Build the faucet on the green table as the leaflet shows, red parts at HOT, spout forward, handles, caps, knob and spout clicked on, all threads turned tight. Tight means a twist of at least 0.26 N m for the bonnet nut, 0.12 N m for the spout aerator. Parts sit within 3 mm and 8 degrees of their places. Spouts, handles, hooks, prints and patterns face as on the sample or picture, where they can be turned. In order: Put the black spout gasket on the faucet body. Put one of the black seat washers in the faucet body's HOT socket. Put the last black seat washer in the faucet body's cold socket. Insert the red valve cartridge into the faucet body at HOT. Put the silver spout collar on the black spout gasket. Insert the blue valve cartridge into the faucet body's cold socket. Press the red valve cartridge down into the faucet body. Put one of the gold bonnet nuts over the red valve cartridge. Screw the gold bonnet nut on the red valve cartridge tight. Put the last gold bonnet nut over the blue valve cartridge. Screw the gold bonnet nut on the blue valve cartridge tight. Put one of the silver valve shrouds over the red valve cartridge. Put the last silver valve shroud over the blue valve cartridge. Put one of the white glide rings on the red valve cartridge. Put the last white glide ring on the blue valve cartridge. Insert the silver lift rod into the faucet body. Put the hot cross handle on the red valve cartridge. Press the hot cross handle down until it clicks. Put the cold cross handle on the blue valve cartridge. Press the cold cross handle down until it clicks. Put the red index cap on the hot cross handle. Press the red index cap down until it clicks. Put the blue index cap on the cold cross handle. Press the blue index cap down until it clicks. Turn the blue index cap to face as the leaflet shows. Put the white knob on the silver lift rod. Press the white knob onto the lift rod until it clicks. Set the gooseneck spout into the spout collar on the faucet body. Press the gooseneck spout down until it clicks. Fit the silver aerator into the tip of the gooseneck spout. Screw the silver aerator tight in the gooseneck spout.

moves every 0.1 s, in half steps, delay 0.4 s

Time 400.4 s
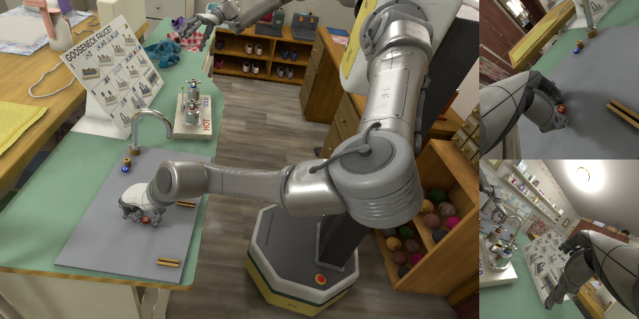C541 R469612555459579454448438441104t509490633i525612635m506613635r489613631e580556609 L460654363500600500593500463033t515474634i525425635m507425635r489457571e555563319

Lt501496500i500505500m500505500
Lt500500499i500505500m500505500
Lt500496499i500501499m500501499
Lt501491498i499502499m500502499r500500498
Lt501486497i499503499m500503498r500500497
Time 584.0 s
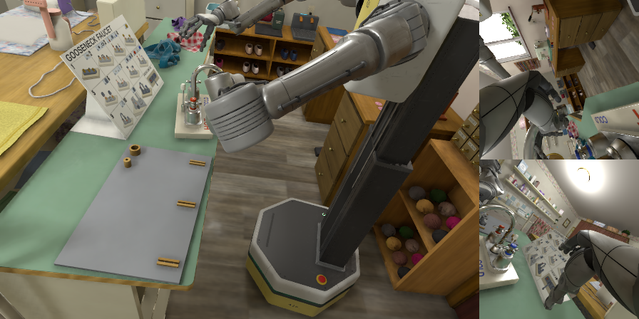C541 R469612554459579454448438441104t509490633i525612635m506613635r489613631e580556608 L502626491472545584405500468022t514476634i517422636m507453580r489456571e506565364

L502496496498504501500
L502498496
Lt500498500i499502500
Lt501495500i500506500
L500498500500498500500t501492500
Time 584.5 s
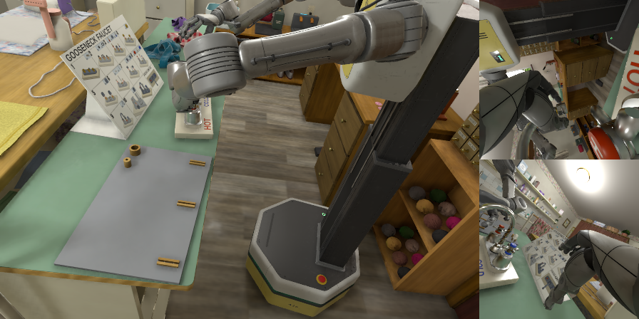C541 R469612554459579454448438441104t509490633i525612635m506613635r489613631e580556608 L502626490508547588400500509022t514476634i517422636m507453580r489456571e498558379

L502498499500496500500t501496500i500506500
L503498498500494500500t501496500i500506500
L505498497500486500500t500499499i500503499
L508498498500474500500t500494498i500505498m500500498r500500499
L511498498500456500500t501490497i501509497m500500496r500500497
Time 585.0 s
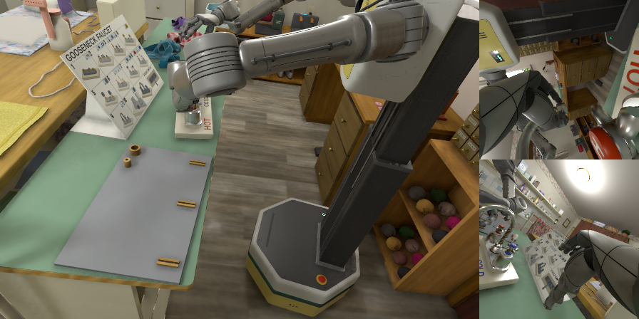C541 R469612554459579454448438441104t509490633i525612635m506613635r489613631e580556608 L501626491508547588400500508014t515470634i517428636m507453580r489456571e498557380

L511498498500442500500t501488497i501509497
L512498497502438499500t501487497i501509497m500500497r500500497
L512498500503440501500t501488497m500500497r500500497
L512498500501440502500t501488497i501508498m500500497r500500497
L512498500500440500500t501487497m500500497r500500497
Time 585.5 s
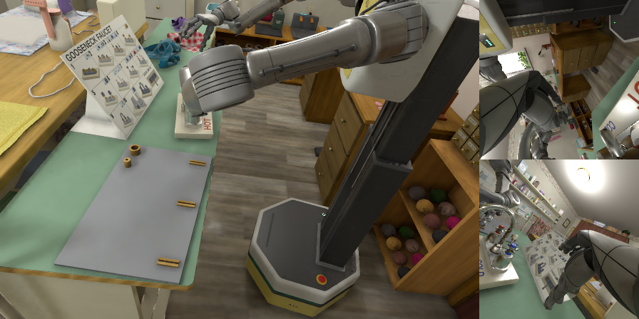C541 R469612554459579454448438441104t509490633i525612635m506613635r489613631e580556608 L502626491485547587402500483010t515469634i517433635m507452577r489456569e501560372

L511498503500440500500t501488497m500500497r500499497
L511498503501442502500t501488497m500500497r500499497
L510498506503440501500t501488497m500500497
L508498507503440501500t501488497m500500497r500499498
L508498507501436502500t501488497m500499497
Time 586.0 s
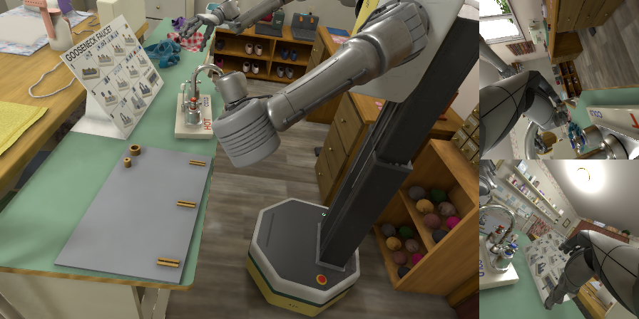C541 R469612554459579454448438441104t509490633i525612635m506613635r489613631e580556608 L502626491441548566425500433010t515469634i517433635m507452573r489456564e514578358

L507498508501432502500t500488497r500499499
L506498510501428502500t500488497r500499499e556600616
L504498511500426500500t500489497
L502498511500424500500t500489497i502510497
L501498509500424500500t500488497
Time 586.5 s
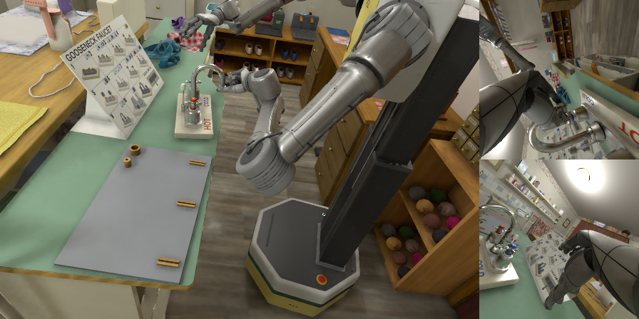C541 R469612554459579454448438441104t509490633i525612635m506613635r489613631e580556608 L501626491414547519478500402010t515468634i517433635m507451568r489454561e532612373

L501498509498424501500t500489497
L499498510498424501500t500489497i501509497e539514644
L498498508500424500500t500489497e527496639
L498498508500428500500t500488497e501476622
L500496504498454501500t500488497
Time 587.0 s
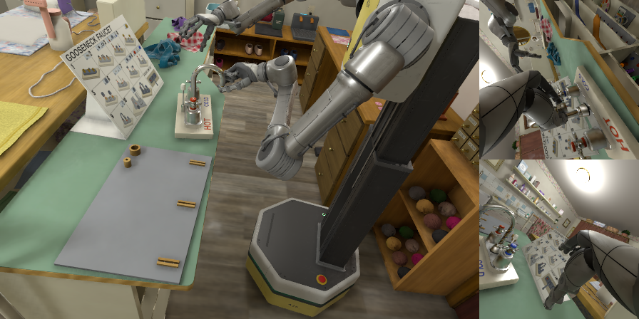C541 R469612554459579454448438441104t509490633i525612635m506613635r489613631e580556608 L501626491419548466539500408010t515468634i517433635m507451567r489454560e545627401

Lt500489497
Lt500488497
Lt500489497
Lt500492498i501508498
Lt500498499i501503499e488492503
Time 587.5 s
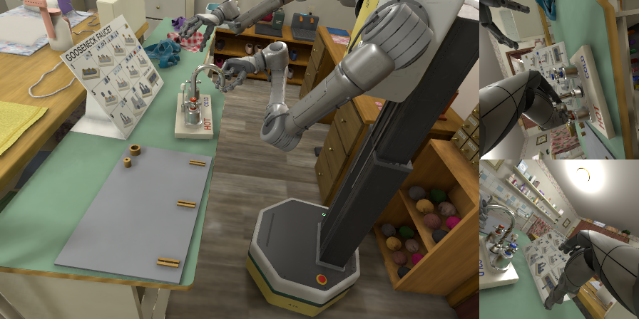C541 R469612554459579454448438441104t509490633i525612635m506613635r489613631e580556608 L501626491449547428581499442010t515468634i517433635m507451567r489454560e550626431

Lt500501500i500501500
L503498501502506499500t500501500i500500499
L504498500502518499500t500501500i500499500
L508498493501548502500
L509498488501578502500t500502500i500497500
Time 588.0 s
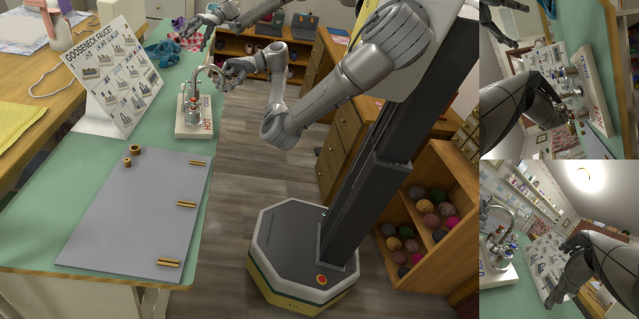C541 R469612554459579454448438441104t509490633i525612635m506613635r489613631e580556608 L501625491449547428581499442011t515469634i517431635m507451567r489454560e548626432

L509500483500594500500t499505500i499494500m500501504r500501503
L506500483500596500500t499505500m500502507r500501505e436460322
L504500484500596500500i500496501m500502508r500501507e427428318
L503500485500594500500t500501500m500502505r500501506e426398325
L503500485502588499500i500499500m500501504r500501505e433382349
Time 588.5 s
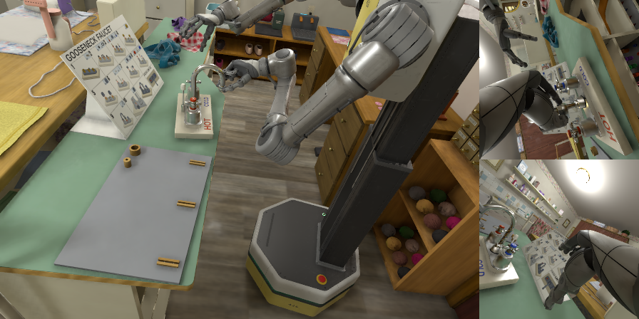C541 R470612554459579454448438441104t509490633i525612635m506613635r489613631e580556608 L502625492423547456550500413016t515472634i517429635m507451568r489454560e545627416

L500498484501584497500r500501504
L496498486501580497500m500499502
L492498486501578497500m500499502
L491498489502576499500
L490498490502576499500m500499502
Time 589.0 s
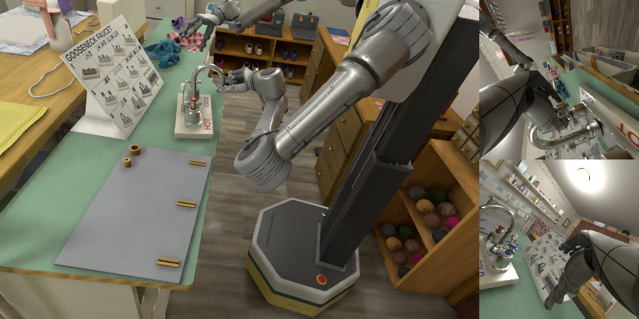C541 R469612554459579454448438441104t509490633i525612635m506613635r489613631e580556608 L502626492416546528468499405021t514476634i516423635m507455577r489456569e528608372

L490498490499576498500
L486496492499578498500
L485498495499586498500
L484498496497588499500
L488496495497558499500
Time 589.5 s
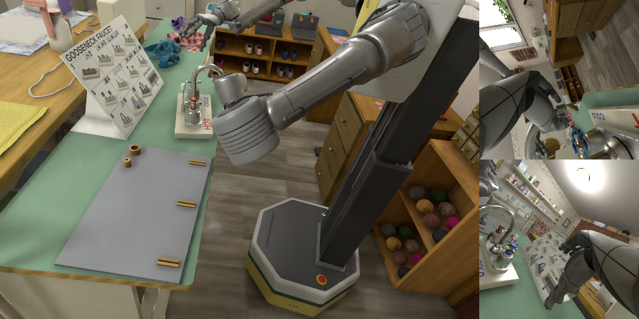C541 R469612554459579454448438441104t509490633i525612635m506613635r489613631e580556608 L503626491454546576414500448022t514476634i516423635m507453580r489456571e513577359

hold
L502496499498504501500
hold
Lt500499500i500501500
Lt501495500i500505500
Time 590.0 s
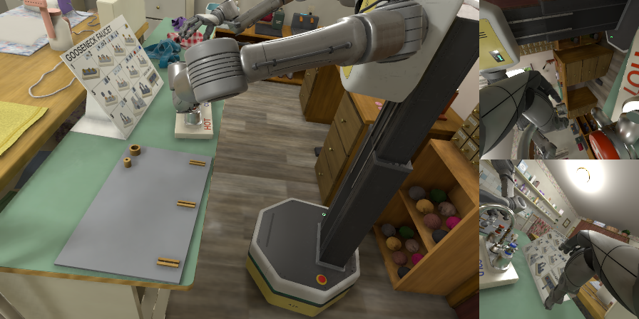C541 R469612554459579454448438441104t509490633i525612635m506613635r489613631e580556608 L501626490508546588400501509022t514476634i516423635m507453580r489456571e499559378

L500500500500498500500t501492500i500508500
L502500499500496500500t500499500i500502500
L504498495500494500500t500495499i500505499m500500499r500500499
L505498497500486500500t501490498i501509498m500500496r500500497
L506498499500474500500t501487497i502512497r500500497
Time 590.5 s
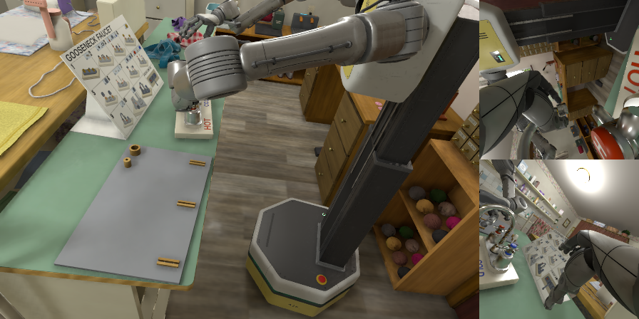C541 R469612554459579454448438441104t509490633i525612635m506613635r489613631e580556608 L502625490508547588400500509017t515473634i516426635m507453580r489456571e498559379

L511498498501452502500t501488497m500500496r500500497
L513498499503434501500t501488497i501509498m500500497r500500497
L513498499502430499500t501488497m500500497r500500497
L514498501500430500500t501488497m500500497r500500497
L514498504500432500500t501487497m500500497r500499497
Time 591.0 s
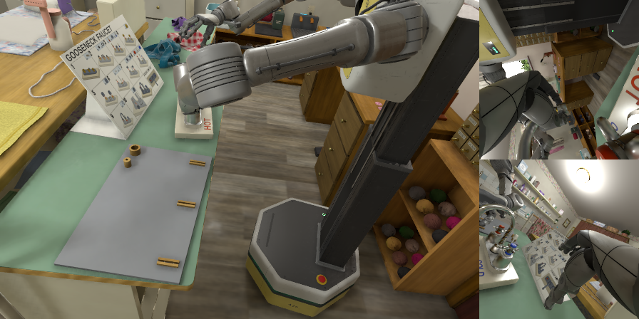C541 R469612554459579454448438441104t509490633i525612635m506613635r489613631e580556608 L501625491494547588400500493010t515469634i517433634m507453577r489456568e500560375

L512498505503432501500t501487497m500500497r500499497
L510498506501432502500t501487497m500500497r500499497
L510498506501432502500t501487496m500500497
L509498508503430501500t501487496m500499498r500499498
L508498509503428501500t501488497
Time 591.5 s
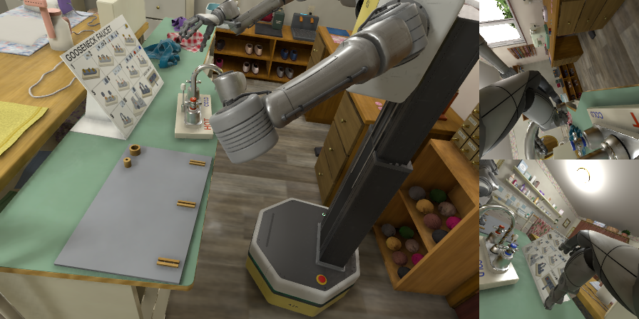C541 R469612554459579454448438441104t509490633i525612635m506613635r489613631e580556608 L502626491439547564428500431010t515469634i517434635m507453571r489455563e516582358

L508498509500426500500t501488497m500499499e555610607
L506498510500424500500t501488497e554600628
L502498511501420502500t501488497e559590646
L500498512499418503500t501488497e562572658
L500498512498416501500t501489497e559548662
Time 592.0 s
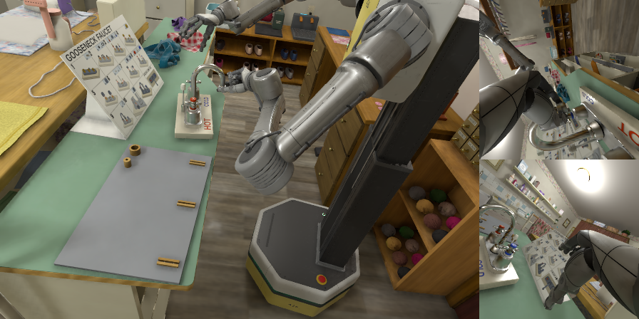C541 R469612554459579454448438441104t509490633i525612635m506613635r489613631e580556608 L502626491413547515483500401010t515468634i517433635m507452568r489454560e531612375

L499498510500416500500t501489497e551524660
L497498511500416500500t501488497e542504652
L496498509500422500500t501488497e523486635
L501496506500452500500t501488497i501508497e504482583
L504496502498482501500t501488497
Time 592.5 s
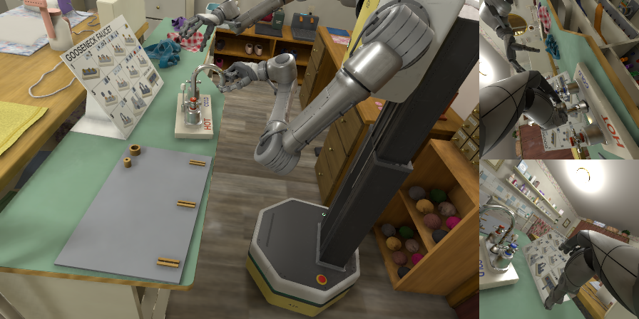C541 R469612554459579454448438441104t509490633i525612635m506613635r489613631e580556608 L501626491423547458548500412010t515468634i517433635m507451568r489454560e544627406

Lt501488497
Lt501489497
Lt500492498i501507498
Lt500498499i500503499e492494502
L504496502502502499500t500501500i500501500
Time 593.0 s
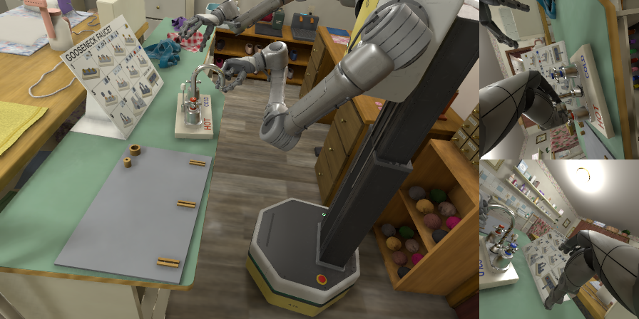C541 R469612554459579454448438441104t509490633i525612635m506613635r489613631e580556608 L501626491449547428582500442010t516468634i517433635m507451568r489454560e549626432

L503496501502506499500i500500499
L504498500501518502500t500501500i500499500
L506498494501548502500
L509498488500578500500t500502499i500497500
L509500483500594500500t499504499i500494500m500501504r500501503
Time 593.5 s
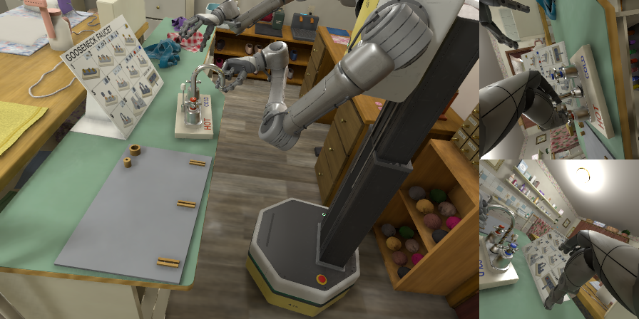C541 R469612554459579454448438441104t509490633i525612635m506613635r489613631e580556608 L501625492448547429581499441012t515470634i516431635m507451568r489454560e548626432

L506500483500596500500t499505500m500501506r500502506e438460321
L504500484500596500500t500503501i500496501m499500506r500503507e427426318
L503500485500594500500m499500507r500501506e425398326
L503498485502590499500i500499500m500500506r500500505e432382347
L500498484502584499500m500501504e443376378
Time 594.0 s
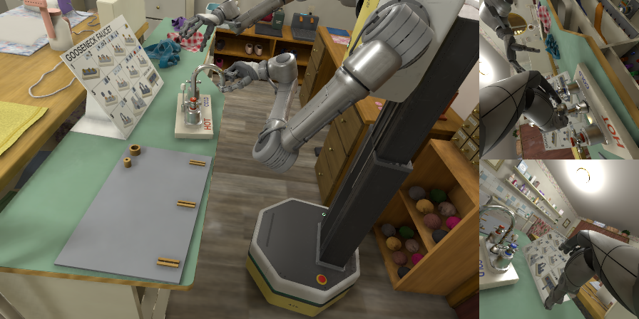C541 R469612554459579454448438441104t509490633i525612635m506613635r489613631e580556608 L502625492417547470533500406019t515474633i516426635m507452570r489455562e542626407

L496498486501578497500m500500502r500500502
L494500485501576497500
L493498488501576497500m500500501
L490498490499576498500
L488496491500576500500
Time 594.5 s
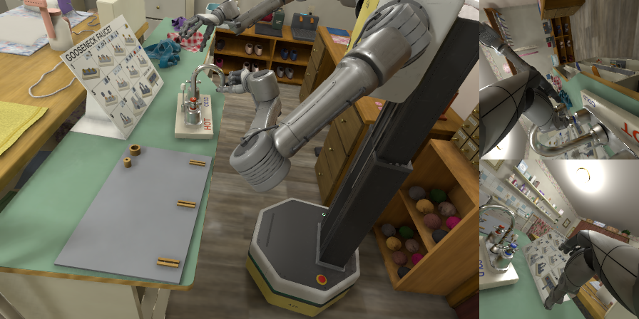C541 R469612554459579454448438441104t509490633i525612635m506613635r489613631e580556608 L502626491421546540454499411022t514476634i517423635m507453579r489456570e525601366

L486496492500578500500
L485498495499586498500
L484498496497588499500
L489496497497558499500
hold
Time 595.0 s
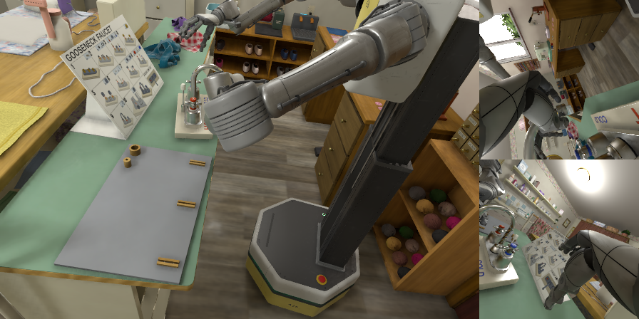C541 R469612554459579454448438441104t509490633i525612635m506613635r489613631e580556608 L502626491465546582408499461022t514476634i517423635m507453580r489457571e510571360

hold
hold
L501498497
hold
Lt501495500i500502501
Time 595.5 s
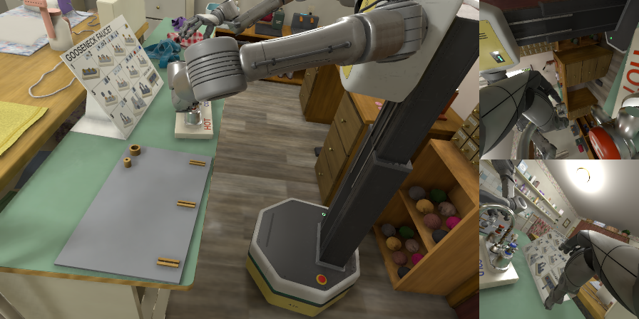C541 R469612554459579454448438441104t509490633i525612635m506613635r489613631e580556608 L502625490508546588400500509022t514476634i517423635m507453580r489457571e498559379

Lt501494500i500505501
L503498498500498500500t501494500i500509500
L503498498500496500500t501495500i500507500
L503498498500490500500t500499499i500503499
L505498497500482500500t500495498i500504498m500500499r500500499
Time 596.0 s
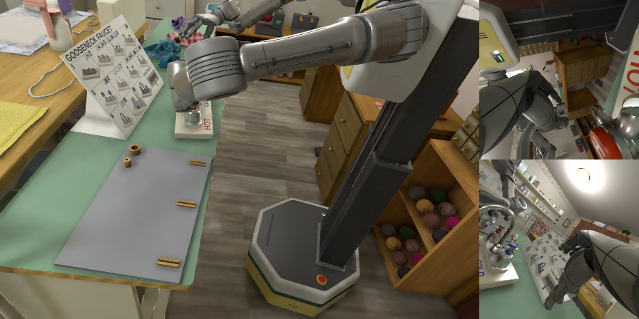C541 R469612554459579454448438441104t509490633i525612635m506613635r489613631e580556608 L501625490508547588400500509019t515473634i516424636m507453580r489457571e498559379

L508498498500464500500t501490497i501509497m500500497r500500497
L512498500501442502500t501487497i501511497m500500496
L513498499501430502500t501488497r500500497
L513498499502428499500t501487497m500500497r500500497
L513498502502430499500t501487497m500500497r500500497
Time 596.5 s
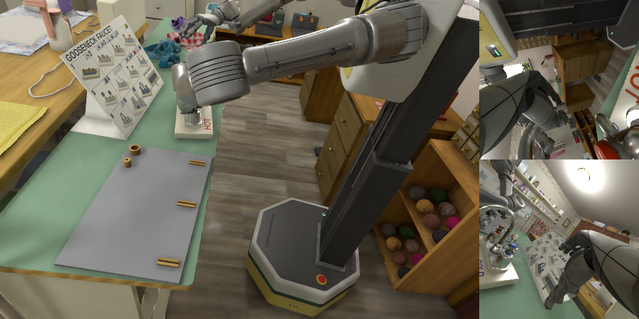C541 R469612554459579454448438441104t509490633i525612635m506613635r489613631e580556608 L501625491498547588400500498011t515470634i517432635m507453579r489457570e499559376

L511498503500432500500t501487497i501508498m500500497r500500497
L511498503501432502500t501487497m500500497r500499497
L510498506501432502500t501487497m500500497r500499497
L508498507503432501500t501488497m500500497
L508498507503430501500t501488497i502509497m500500497r500499498
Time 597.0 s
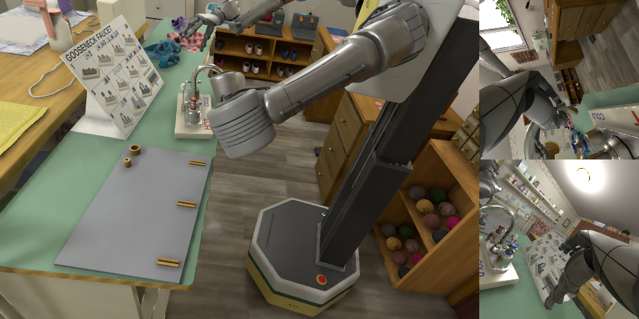C541 R469612554459579454448438441104t509490633i525612635m506613635r489613631e580556608 L502625491443548567424500435010t515469634i517434635m507453574r489457565e514579359

L507498508501428502500t501488497m500499497
L506498510500424500500t500488497r500499499e555606618
L504498511500422500500t500489497r499499499e556594641
L502498511499420503500t501488497e560580655
L502500511499418503500t501488496e560560659
